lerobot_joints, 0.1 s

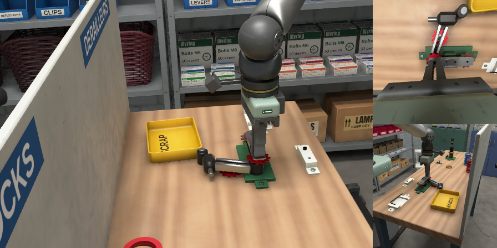R joints 44 52 68 110 -58 61 -134, 520 38 63, 0 0 -100, 7 -100 0, 6. Torso joints 495. Camera 662 826 529, 0 -89 -46, -100 4 -6
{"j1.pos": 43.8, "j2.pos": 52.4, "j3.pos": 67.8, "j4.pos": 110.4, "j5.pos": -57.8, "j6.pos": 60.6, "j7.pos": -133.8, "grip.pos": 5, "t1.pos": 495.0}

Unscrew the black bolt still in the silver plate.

{"j1.pos": 45.3, "j2.pos": 55.7, "j3.pos": 71.4, "j4.pos": 110.5, "j5.pos": -61.2, "j6.pos": 63.7, "j7.pos": -156.6, "grip.pos": 19, "t1.pos": 495.1}
